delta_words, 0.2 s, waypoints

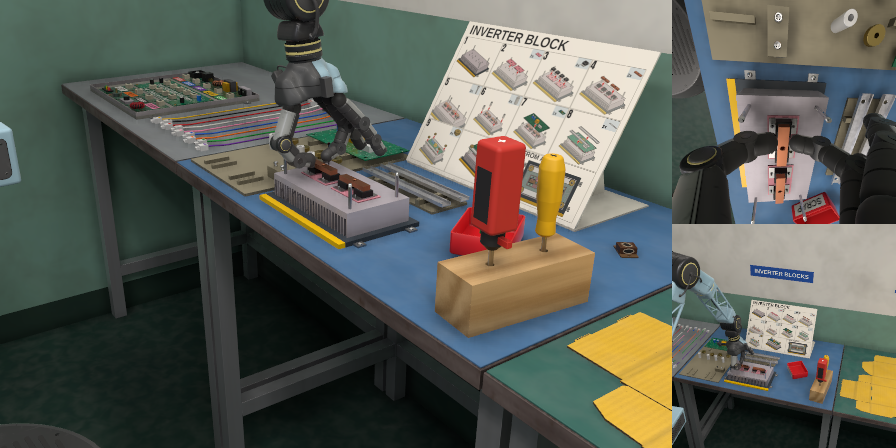R -31 393 1181, 12 99 -2, 83 -9 56, 13, tips 0 -20 158, 30 108 169, 0 17 160, -30 108 170. Base. Camera 457, 0 40 92, 100 0 0

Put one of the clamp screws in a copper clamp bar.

R up 5 away 1 open 1t500500500i500514490m500501500r500514490 B500500500
